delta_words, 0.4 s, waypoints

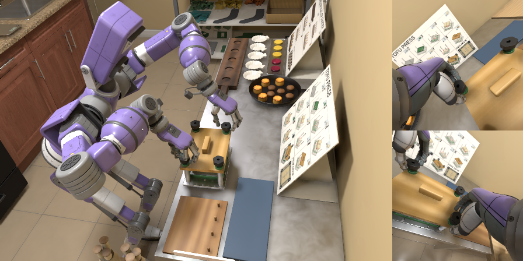R -121 801 802, 0 100 -1, 92 0 -39, 42, tips 14 18 124, 24 75 125, 7 75 125, -10 40 66. L 27 802 951, -1 100 -1, -92 -1 39, 43, tips 15 -18 124, 23 -76 125, 6 -76 125, -10 -40 66. Base. Camera 936, -7 65 76, 99 10 0

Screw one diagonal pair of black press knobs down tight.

R near 2 ccw 39 open 1i500500500m500500500r500500500 L right 0 ccw 39 tipright 1 open 1t500500500i500500500m500500500r500500500
